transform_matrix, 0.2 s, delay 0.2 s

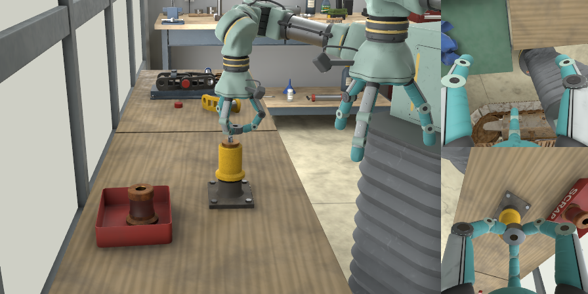R 405 -319 1037, 1 0 -100, 91 -40 0, 29, tips 0 -23 132, 19 11 132, -20 11 132. L 420 151 1173, 0 0 -100, 0 -100 0, 142, tips 0 82 147, 71 -41 147, -71 -41 147. Base. Camera 1002 746 1448, -44 -83 -34, -89 46 0
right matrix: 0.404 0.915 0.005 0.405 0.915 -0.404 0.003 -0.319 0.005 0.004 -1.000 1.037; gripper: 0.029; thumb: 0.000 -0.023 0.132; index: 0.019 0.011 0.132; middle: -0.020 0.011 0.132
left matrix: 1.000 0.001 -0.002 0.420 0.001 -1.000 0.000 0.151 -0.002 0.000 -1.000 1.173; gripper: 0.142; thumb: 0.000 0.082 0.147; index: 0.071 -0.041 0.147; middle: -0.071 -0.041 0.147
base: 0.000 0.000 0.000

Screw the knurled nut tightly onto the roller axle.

right matrix: 0.252 0.968 -0.001 0.394 0.968 -0.252 -0.001 -0.361 -0.002 -0.001 -1.000 1.022; gripper: 0.014; thumb: 0.000 -0.006 0.121; index: -0.003 -0.004 0.113; middle: 0.004 -0.001 0.113
left matrix: 1.000 0.001 -0.001 0.421 0.001 -1.000 -0.001 0.151 -0.001 0.001 -1.000 1.173
